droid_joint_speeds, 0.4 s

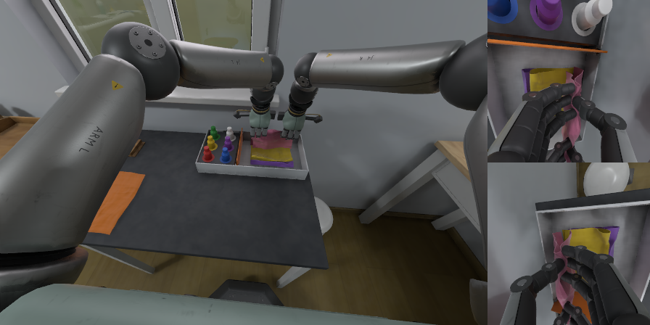R joints 115 15 -126 76 -59 15 -28, 703 -128 119, 29 0 -96, -96 0 -29, 0, tips 0 -15 143, 23 -1 143, 0 2 147, -23 -8 143. L joints 113 -5 -128 61 -58 23 -19, 704 -7 121, 29 0 -96, 96 0 29, 0, tips 0 14 143, 23 1 142, 0 -2 147, -23 8 143. Torso joints 605. Base. Head 5 48. Camera 135 6 569, 66 6 -75, 9 -100 0

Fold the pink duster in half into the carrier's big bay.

[-0.02, 0.01, 0.00, 0.03, 0.01, -0.04, 0.02, 1.00, 0.000, 0.000, 0.000, 0.000, 0.000, 0.000, 0.000, 0.000, 0.000, 0.000, 0.000, 0.000, -0.02, 0.02, 0.01, 0.05, 0.01, -0.05, 0.03, 1.00, 0.000, 0.000, 0.000, 0.000, 0.000, 0.000, 0.000, 0.000, 0.000, 0.000, 0.000, 0.000, 0.000, 0.000, 0.000, 0.000, 0.00, 0.00]
